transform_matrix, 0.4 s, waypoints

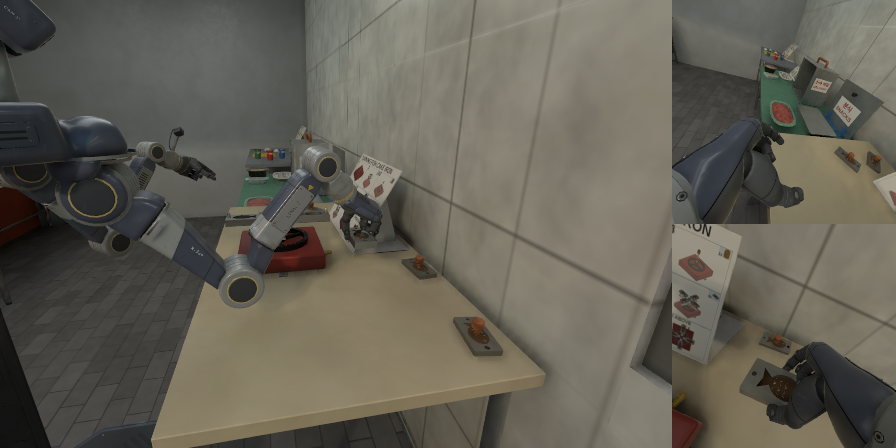R 540 -464 140, 20 21 -96, 70 -71 -1, 34, tips 16 13 124, 15 78 125, 6 45 63, -10 43 56, -22 42 51. L 636 244 200, 66 -49 -58, -60 -80 0, 48, tips 14 -4 124, 15 -90 126, 6 -44 74, -10 -40 66, -21 -39 59. Base. Camera -161 -855 443, 79 52 -33, 56 -83 0
right matrix: 0.682 0.702 0.205 0.540 0.669 -0.712 0.212 -0.464 0.295 -0.007 -0.956 0.140; gripper: 0.034; thumb: 0.016 0.013 0.124; index: 0.015 0.078 0.125; middle: 0.006 0.045 0.063; ring: -0.010 0.043 0.056; little: -0.022 0.042 0.051
left matrix: 0.461 -0.598 0.655 0.636 -0.346 -0.801 -0.489 0.244 0.817 -0.001 -0.576 0.200; gripper: 0.048; thumb: 0.014 -0.004 0.124; index: 0.015 -0.090 0.126; middle: 0.006 -0.044 0.074; ring: -0.010 -0.040 0.066; little: -0.021 -0.039 0.059
base: 0.000 0.000 0.000

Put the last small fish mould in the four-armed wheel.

right matrix: 0.686 0.701 0.193 0.503 0.668 -0.713 0.215 -0.312 0.288 -0.019 -0.957 0.186; gripper: 0.019; thumb: 0.017 0.032 0.122; index: 0.017 0.060 0.122; ring: -0.010 0.044 0.055; little: -0.021 0.042 0.051
left matrix: 0.461 -0.598 0.655 0.636 -0.345 -0.801 -0.489 0.244 0.818 -0.001 -0.576 0.200; thumb: 0.015 -0.004 0.124; index: 0.015 -0.089 0.126
